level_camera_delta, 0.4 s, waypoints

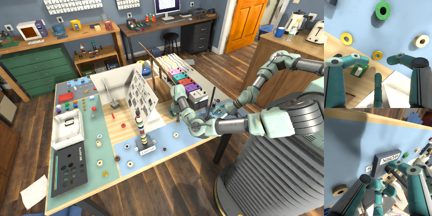R 345 817 719, -65 76 0, -76 -65 -1, 50, tips 0 29 102, 31 18 147, -31 18 147. L 65 810 723, 0 100 0, 0 0 -100, 44, tips 0 30 133, 26 -15 132, -26 -15 132. Base. Camera 857, -4 70 71, 100 5 0

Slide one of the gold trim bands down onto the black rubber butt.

R446513499500500504499t500500500i500500500m500500500 L500500500500500500499t500500501i500500500m500500500 B500500500
